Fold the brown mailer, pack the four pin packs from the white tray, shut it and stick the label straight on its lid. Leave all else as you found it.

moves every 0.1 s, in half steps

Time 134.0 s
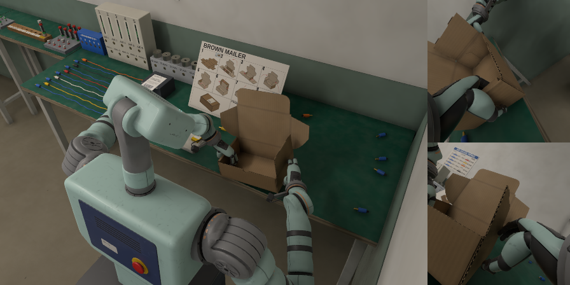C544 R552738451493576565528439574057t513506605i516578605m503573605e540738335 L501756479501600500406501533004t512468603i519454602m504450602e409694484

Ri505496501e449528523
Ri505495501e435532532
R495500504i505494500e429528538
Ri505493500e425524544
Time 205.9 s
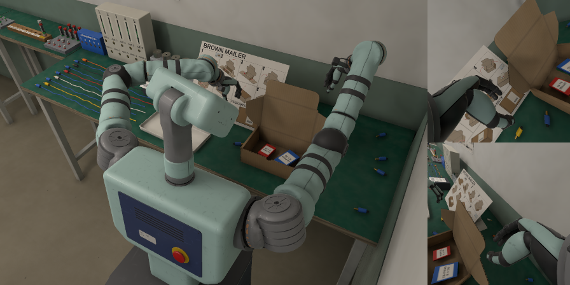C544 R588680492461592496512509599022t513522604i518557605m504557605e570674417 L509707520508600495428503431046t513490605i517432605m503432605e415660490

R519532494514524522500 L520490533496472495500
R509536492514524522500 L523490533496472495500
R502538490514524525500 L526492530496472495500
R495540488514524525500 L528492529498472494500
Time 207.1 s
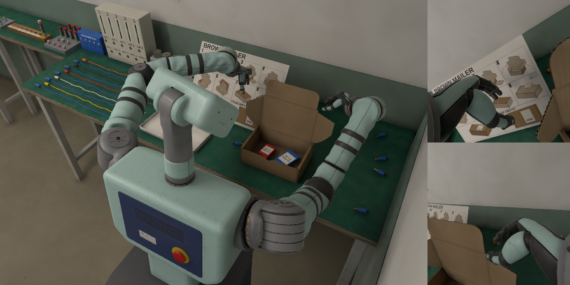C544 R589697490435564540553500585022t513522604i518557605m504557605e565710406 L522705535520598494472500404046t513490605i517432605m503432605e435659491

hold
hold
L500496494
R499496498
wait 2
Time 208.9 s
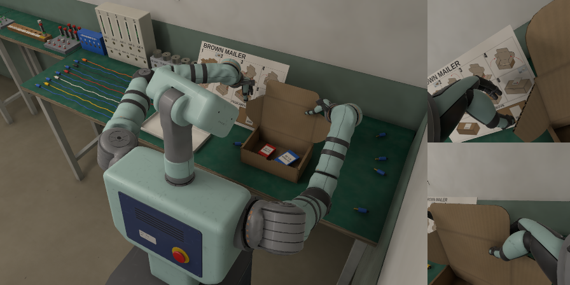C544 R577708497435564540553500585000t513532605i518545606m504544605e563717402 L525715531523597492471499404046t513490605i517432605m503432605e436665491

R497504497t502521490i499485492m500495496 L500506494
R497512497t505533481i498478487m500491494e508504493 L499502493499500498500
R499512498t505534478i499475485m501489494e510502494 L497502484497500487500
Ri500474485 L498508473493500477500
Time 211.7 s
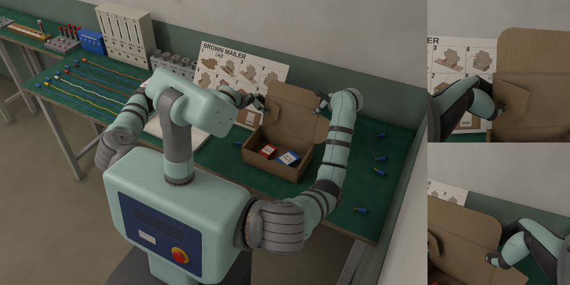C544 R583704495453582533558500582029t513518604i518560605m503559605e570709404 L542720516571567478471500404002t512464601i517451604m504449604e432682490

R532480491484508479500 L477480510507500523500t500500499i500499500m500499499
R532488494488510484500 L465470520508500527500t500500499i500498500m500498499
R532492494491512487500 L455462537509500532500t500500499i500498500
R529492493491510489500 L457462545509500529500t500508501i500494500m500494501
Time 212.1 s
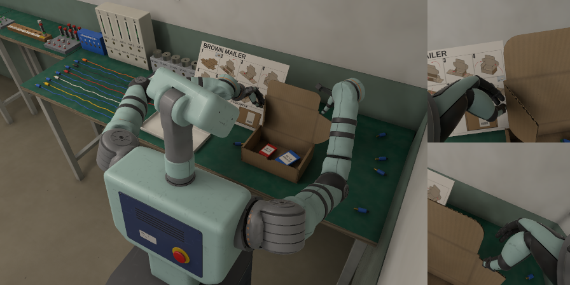C544 R593701493470592526564500576046t513510605i518568605m503568605e573703405 L535715521554582483471500404006t512466601i517448604m504446603e431672491

R517494496493506492500 L474474528504502517500t500517503i500487501m500488502
L491488508t501517503m500490501
Lt501513502
Lm500498500
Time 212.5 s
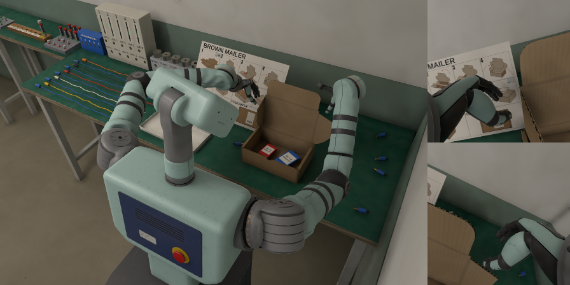C544 R595701492473593524566500575046t513510605i518569605m503568605e574702405 L532713525548586484470499405035t512483604i517436605m503436605e431668491

Lt500504500m500499500
Li501499500
R500492500499502498500 L500492497500502497500t500494500i501504500m500504500
R508482503496504495500 L503480497495508488500t500494500
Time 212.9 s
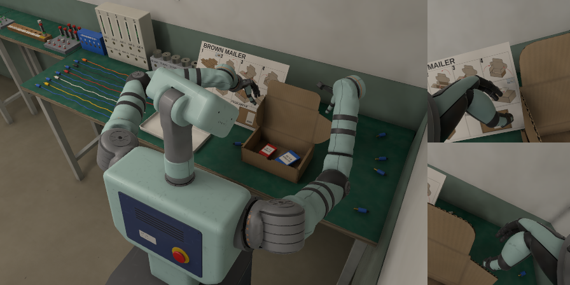C544 R595700493474594523567500574046t513510605i518569605m503568605e574701406 L532712525548586484470500405037t513485604i518435605m503436605e431668491

R518480508495506494500 L503470497491516481500i500505500m500504500
R526494509493508492500 L503464497490518479500t500496500i500505500m500504500
R531512505493508492500 L503464497490518479500i500504500m500504500
R533520498493508492500 L503464497492518478500t501493498i500504499m500502499
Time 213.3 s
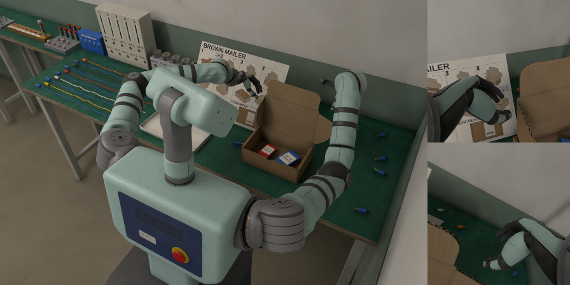C544 R601700495479596520571501571046t513510605i518569605m503568605e575696408 L533705524557577472458498409025t513479604i518442605m503441605e427669491

R532520494493508492500 L505464496492518478500t500499500i500501500m500501500
R529520488493508492500 L506464498490518479500t500495499i500503499m500501500
R522520486496506493500 L513478491493514482500t501486496i499510498m500505499
R508518491 L533512474t500502500i500499500m500499500e524520497
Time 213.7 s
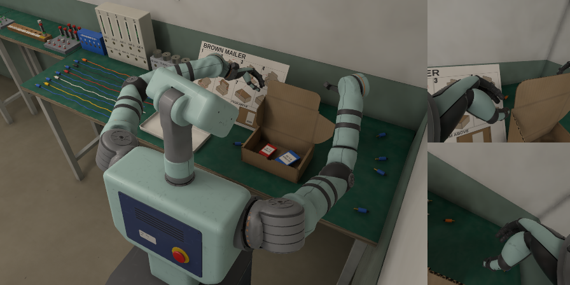C544 R608706493486598516575500567046t513510605i518569605m503568605e576696407 L535698524564565459446500416014t513472603i518447604m503444604e427673491

R495514494 L548540461500502497500t500495499i500503500m500502500e537516497
R490514495501500502500 L550544459t499507502i500496501m500499501
R489514496 L538536467t500501502i500502501m500503501
R489514496 L518516481t500501502i500502501m500504501
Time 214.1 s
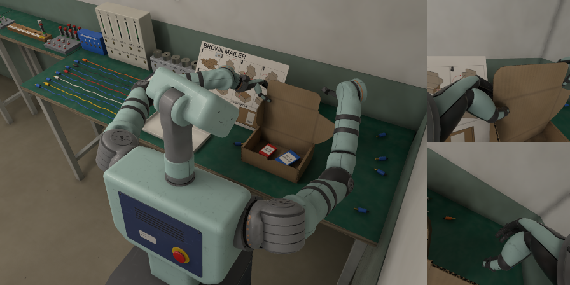C544 R607709492486598517575500566046t513510605i518569605m503568605e575699405 L545707517564565458445500416014t513472603i518447605m503444605e434676491

R488514495501500502500 Lt500497501m500505500
R488512495 Lt500495500i500505500m500506500
R489514496 Lt500494500i500505500m500506500
R489514496501500502500 Lt500495500i500505500m500505500
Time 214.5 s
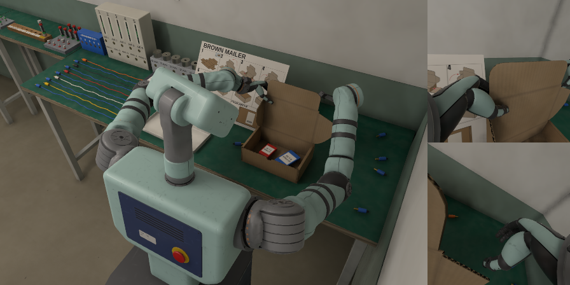C544 R604713492485597517575500566046t513510605i518569605m503568605e574703404 L546708516564565459446500416005t513469605i518452606m503451606e434677491

R489514496 Lt500495500i500506500m500506500
R490514495501500502500 L499498496t500495498i500506499m500502499
R492510497 L499500496t502481491i499513494m500506496
R495504497 L499508496t504468481i498520488m501510494
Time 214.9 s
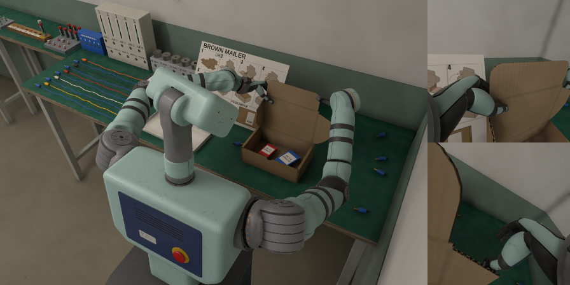C544 R602717492484597518575500566046t513510605i518569605m503568605e574706403 L546708516564565459446500416000t513466604i518455606m503455605e434677491

R491502487503500503500 L497514497t505464477i498523485m501511493
R476504457512500511500 Lt504466478
R462508441519500515500 Li498524486m499512494
R452510451521500518500t500499499
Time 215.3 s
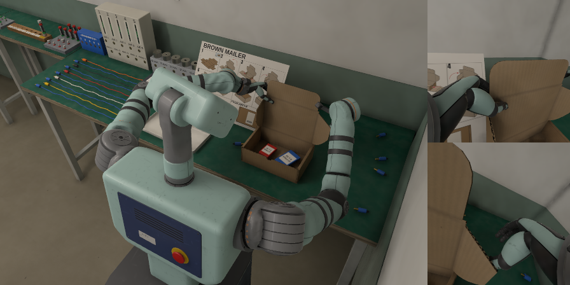C544 R597718484478594526575499566044t513511605i518569605m503568605e572715395 L546709515565564459446501416000t515464604i518455605m506455604e434678490

R448508471521500521500
R447506488521500521500t500497499 L500510500
R452504502520498520500
R458504516520498520500t500496500
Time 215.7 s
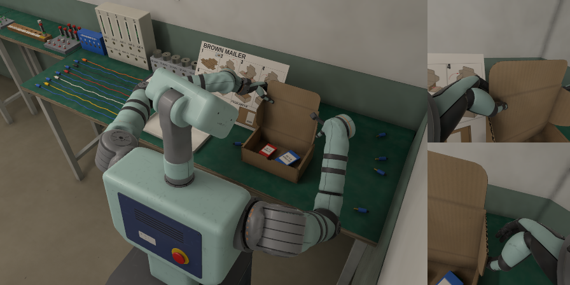C544 R586720481464584541575500566044t512512604i518569605m503568605e567725389 L546709515565564459446501416000t514464603i518455605m502456605e435678490

R466502522519500518500
R475502527516500515500
R481502530513500512500t501501501i500499500m500499500
R485500526512500511500t502510500i500494500m501497499
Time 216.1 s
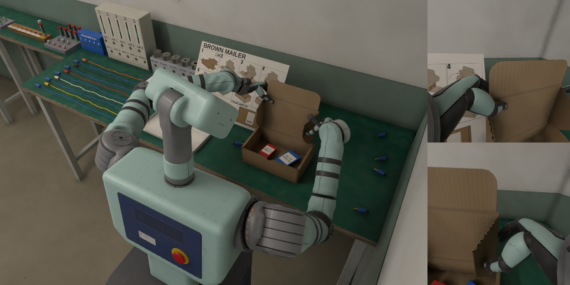C544 R580720487455573551575500566047t511509604i518568605m503568605e562728389 L546709515565564459446501416000t514464603i518455605m502456605e435678490

R490500522511500509500t503521498i500488499m501494499
R492500518508502506500t504532492i500481497m500490498 Lt503467479i498525485m502512493
R493500514507502505500t504531490i500482495m500488497
R496498511t502517495i500492498m500493499
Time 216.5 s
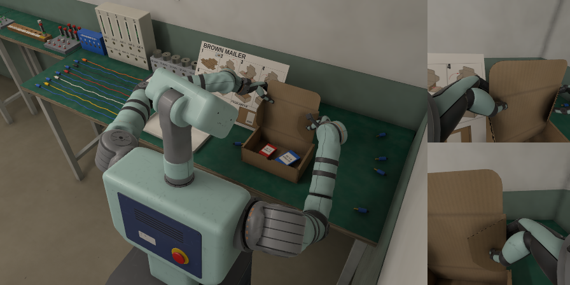C544 R578721491451567556575500566009t513533600i518551603m503558603e560728391 L546709516565564459446501416000t515464603i518455605m505455605e435678490

R497498508t501510497i499492498m500493499 L497506497t500479489i498516492m499508496
R495498504t501504499i499495499m500496500 L499502496t500496499i499503499m499502499
R493498504t502510496i500491497m500495499 L499500496t500501500i499499500m499500500
Rt503511496i500491497 Lt500501500i498499500m500499500
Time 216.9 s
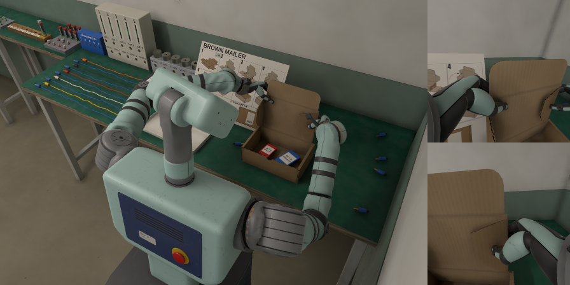C544 R578721492451567556575500566002t512536600i517549603m504552603e560728391 L546709516564564459446500416000t515465604i518453606m504454605e435677490

R491500505t503514495i500487496m500494499 L497496500502500506500t500502500i499499500m500498500
Ri499487495m500493498 L488484508509496516500t500502500i500498500m500498500
R492500499t503511496i499487495e509496498 L479474516515494524500t499508500i500493500m500493500
Rt502507498i500491497m500494499 L476472518517492528500t498516500i500488500m499488500
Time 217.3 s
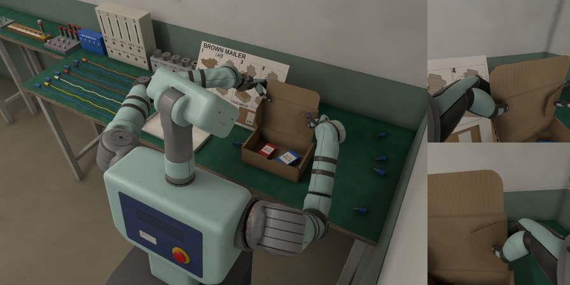C544 R577720493451566556575500566001t512537601i517550604m503552604e561728391 L544707518558574465448500415006t514469604i518450606m504451605e435672491

R493498498497498497500t502504499i500495498m500497499 L475472520517492528500t498523499i500484500m499485500
R498494494492498494500t501501500i500499500m500499500 L476472521517492528500t499518500i500486500m500485500
R508488488485500489500t500500499i500501500m500501499 L477476523515492527500t500509500m500490500
R523478480480500483500t500500499i500502500m500501499 L479484524511490522500
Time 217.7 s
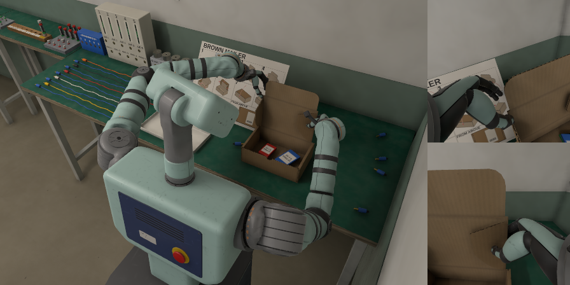C544 R578720492454572552575500566005t512535602i517551604m503553605e563726392 L538702524543588478453500412044t513490604i518433606m504433605e437662490

R540468476479500479500t500500499i500502500m500502499 L481488524509490516500
R557460477477500477500t501499500i500502500m500502500 L481490524507490515500
R555462481479500482500t501489502i500508501m500507501 L484492522506490513500
R530480489t501483503i500512501m500511501 L491496511504494507500
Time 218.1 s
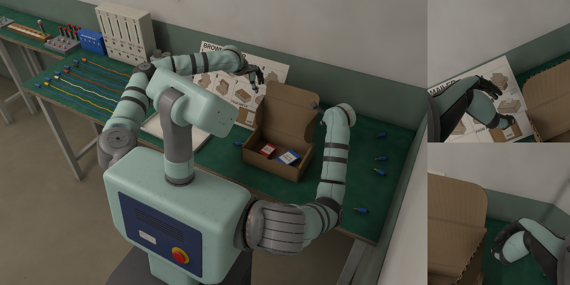C544 R589713487466586539575500566012t512531602i517555604m503557604e570718395 L534701530534593486460500408046t513490604i518432606m503432605e439659490

R506494498497500497500t500484503m500508501
Rt500489501m500505500
Rt500494500i501502500
Rt500496500
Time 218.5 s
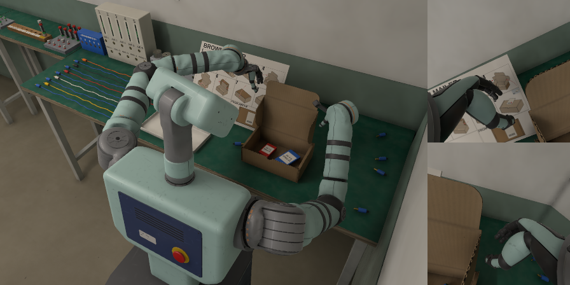C544 R590713487467587538575500566037t512515604i517565605m503565605e571717395 L534701530533593486461500408046t513490604i518432606m503432605e439658490

R500496497i500501500
R499498496t500502500i500499500m500499500 L500496497t500501500i500498500m500499500
R491508481508496509500t501509500i500493500m500493500 L502478499508504501500t500505500i500495500m500495500
R483520462517492520500t501512500i500488500m500489500 L506454500520510501500i500495500
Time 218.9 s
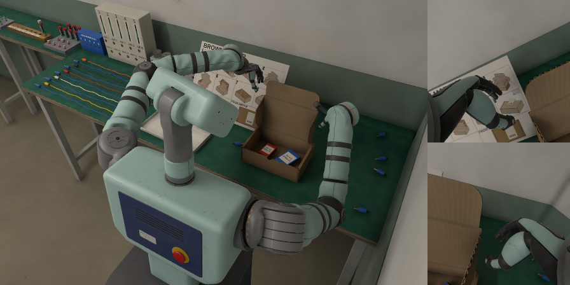C544 R589714486464585539574500567034t512516604i518563605m503563605e571719393 L534699531533594488460503409049t513492604i518430606m503430605e439658490

R481524448521490527500t500511500i500488500m500489500 L509442498525512502500
R480526446522488528500t500507500i500492500m500492500 L510438496525510502500e508470493
R478528447524488527500t500506498i500496498m501498499 L512440492525510502500
R478528450522488528500t500499500i500499500m501500500 L515444490525512502500
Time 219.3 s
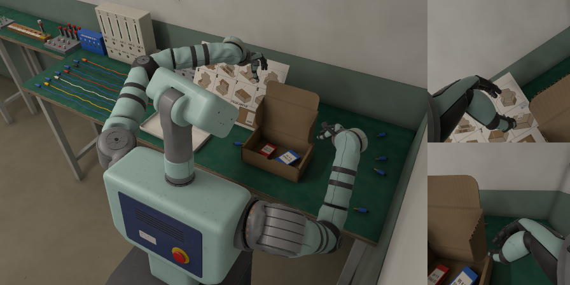C544 R584719475445568549568502573011t513528604i518551605m503552605e567730380 L537686531531595504452520415055t513495604i518427606m503427605e439651488

R478528450522488528500t500502501i500498501m500496501 L522448489525512502500
R478528450522488526500t500501501i500498501m500497501 L532454485525512502500
R478528450522488526500t500502500m500499500e460532458 L540464481525512502500
R479530452522488528500t501517494i499488495m500494497e459528462 L547476478525512502500
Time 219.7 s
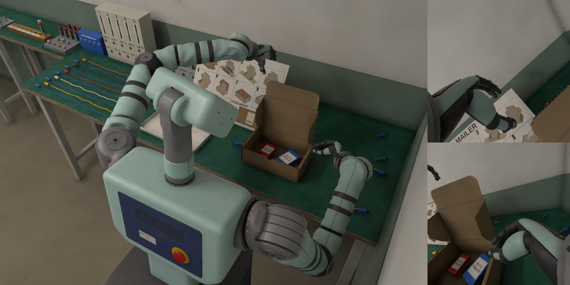C544 R579725464429546553561502579008t513529604i518549605m504550605e558739368 L544677528530593520444534425056t513495604i518427606m503427605e444648487

R479528452522486528500t500501500i500499500m500498500e461524465 L550482478524512500500
R478528453521488527500 L551488477523512502500
R466528482514492517500e475514477 L557496471517508501500
R453528519505496506500m500501500e491504489 L563504463
